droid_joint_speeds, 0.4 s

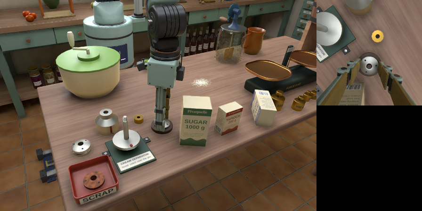R joints 7 49 96 -1 36 -55, 852 -99 38, 0 -1 -100, -75 66 0, 56. Torso joints 149. Camera 1420 -435 555, -72 40 -57, 48 88 2

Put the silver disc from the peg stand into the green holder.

[0.00, -0.04, 0.00, 0.00, 0.04, 0.00, 0.74, 0.000]
